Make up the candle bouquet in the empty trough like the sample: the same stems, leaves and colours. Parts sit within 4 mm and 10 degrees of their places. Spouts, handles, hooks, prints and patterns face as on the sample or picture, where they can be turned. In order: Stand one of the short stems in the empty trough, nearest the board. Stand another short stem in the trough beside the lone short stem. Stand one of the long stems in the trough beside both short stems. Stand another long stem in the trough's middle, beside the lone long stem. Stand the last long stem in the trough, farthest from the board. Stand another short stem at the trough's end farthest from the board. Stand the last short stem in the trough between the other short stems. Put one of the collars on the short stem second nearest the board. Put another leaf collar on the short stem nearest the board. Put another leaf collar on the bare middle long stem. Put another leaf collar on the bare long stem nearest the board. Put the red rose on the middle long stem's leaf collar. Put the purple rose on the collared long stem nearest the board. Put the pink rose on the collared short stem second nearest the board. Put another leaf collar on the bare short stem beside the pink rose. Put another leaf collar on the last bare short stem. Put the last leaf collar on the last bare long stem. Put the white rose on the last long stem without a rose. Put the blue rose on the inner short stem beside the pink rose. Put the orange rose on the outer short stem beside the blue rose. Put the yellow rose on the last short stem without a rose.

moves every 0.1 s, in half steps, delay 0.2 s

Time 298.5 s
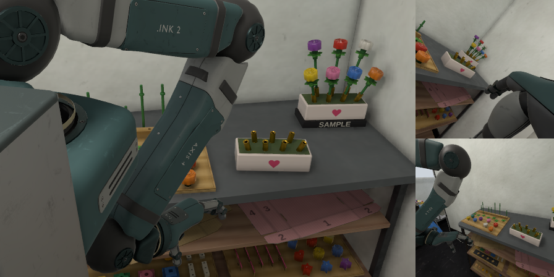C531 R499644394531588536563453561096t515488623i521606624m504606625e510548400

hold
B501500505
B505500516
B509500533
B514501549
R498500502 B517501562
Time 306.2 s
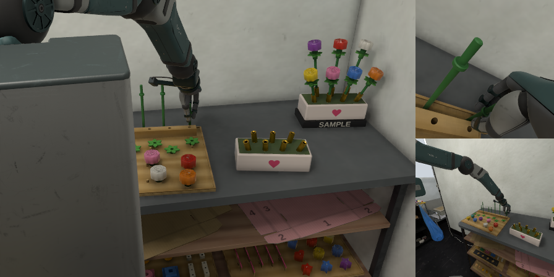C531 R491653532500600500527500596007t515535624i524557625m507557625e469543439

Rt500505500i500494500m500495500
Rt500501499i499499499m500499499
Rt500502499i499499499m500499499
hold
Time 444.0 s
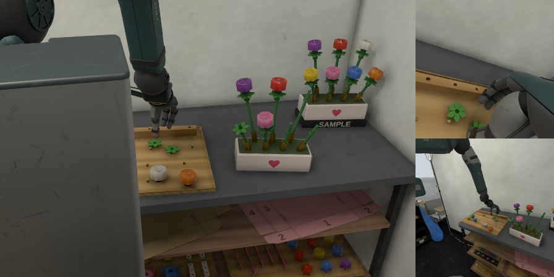C531 R471651506486599506539500592043t515518624i524576625m507576625e463518440

R494528511
R498512502500500500500
R500504500
hold
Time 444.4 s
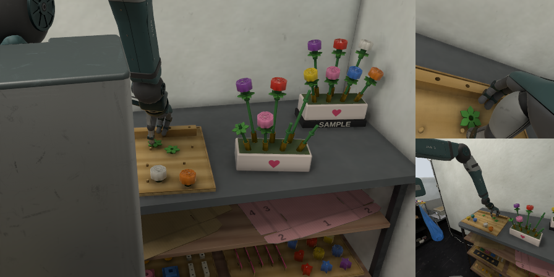C531 R468657509486599506538500592043t515518624i524576625m507576625e462526441

hold
R502518500
R502534500t500505500i500495500m500495500
R500532500
Ri500495500m500495500
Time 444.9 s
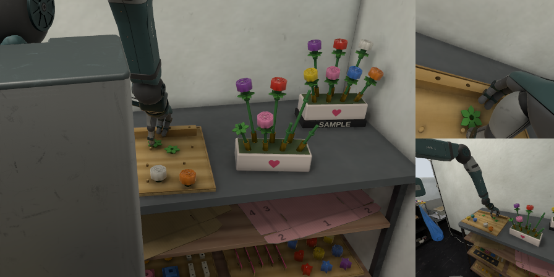C531 R469660509486599506538500592043t515518624i524576625m507576625e462530441

Rt500504500i500495500m500495500
Rt500504500i500496500m500495500
Rt501500500i499500500m500495500
Ri500501500m500495500
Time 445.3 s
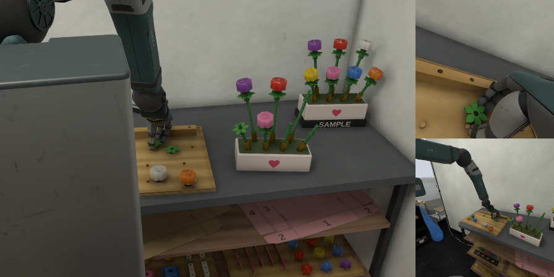C531 R469662509486599506538500592031t515523625i524569625m507569625e462531441

Rm500495500
Rm500495500
Rm500495500
Rm500494500
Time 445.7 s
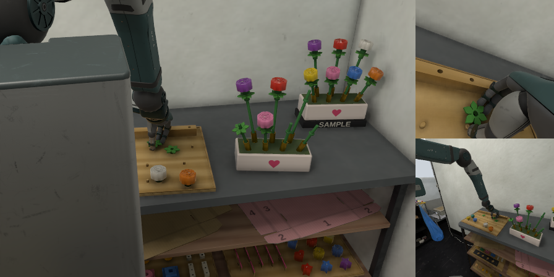C531 R469662509486599506538500592029t515522625i524570626m507563625e462531441

Rm500494500
Rt500504499i500498500m500499499
R500498500t500506499
R502478498
